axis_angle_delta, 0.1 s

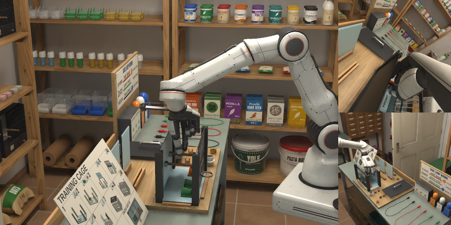R 543 194 153, -9 -3 -100, 36 -93 0, 22, tips 21 45 176, 34 88 178, 9 88 178, -14 57 90, -31 56 82. Base. Camera -323 1701 889, 49 -81 -32, -86 -52 -1

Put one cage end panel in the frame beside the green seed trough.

position: 0.2 0.2 4.4; rotation: -0.05 0.06 1.00 1.5; gripper: 2.2; thumb: 0.0 0.0 0.0; index: 0.0 0.0 0.0; middle: 0.0 0.0 0.0; ring: 0.0 -0.1 0.2; little: 0.0 0.0 0.2
